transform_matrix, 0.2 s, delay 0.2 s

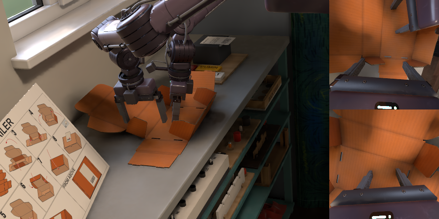R 482 -12 16, 19 10 -98, 47 -88 0, 66. L 497 133 73, -5 -15 -99, -99 -14 7, 110. Base. Camera -320 1284 774, 49 -76 -44, -87 -48 -14
right matrix: 0.865 0.466 0.187 0.482 0.455 -0.885 0.098 -0.012 0.211 0.000 -0.977 0.016; gripper: 0.066
left matrix: 0.150 -0.987 -0.048 0.497 -0.979 -0.142 -0.146 0.133 0.137 0.069 -0.988 0.073; gripper: 0.110
base: 0.000 0.000 0.000

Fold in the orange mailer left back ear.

right matrix: 0.865 0.465 0.189 0.481 0.454 -0.885 0.098 -0.012 0.213 0.001 -0.977 0.004
left matrix: 0.158 -0.978 -0.139 0.461 -0.978 -0.135 -0.161 0.129 0.139 0.161 -0.977 0.084
